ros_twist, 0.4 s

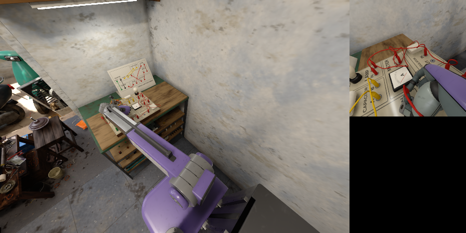R 828 -59 939, 67 -34 -67, -63 -74 -25, 0, tips 18 37 104, 19 57 104, 7 32 70, -8 29 64, -17 31 56. Base. Head -42 50. Camera 14 120 1673, 48 -43 -76, -67 -74 0

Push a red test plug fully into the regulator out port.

twist: {linear: {x: 0.001, y: 0.001, z: 0.000}, angular: {x: 0.01, y: 0.01, z: 0.00}}
gripper: {position: 0.000}
thumb: {thumb_x: 0.000, thumb_y: -0.007, thumb_z: 0.005}
index: {index_x: -0.003, index_y: 0.008, index_z: 0.005}
middle: {middle_x: 0.000, middle_y: 0.000, middle_z: 0.000}
ring: {ring_x: 0.000, ring_y: 0.000, ring_z: 0.000}
little: {little_x: 0.000, little_y: 0.000, little_z: 0.000}
cmd_vel: {linear: {x: 0.000, y: 0.000}, angular: {z: 0.000}}
head: {pan: 0.00, tilt: 0.00}
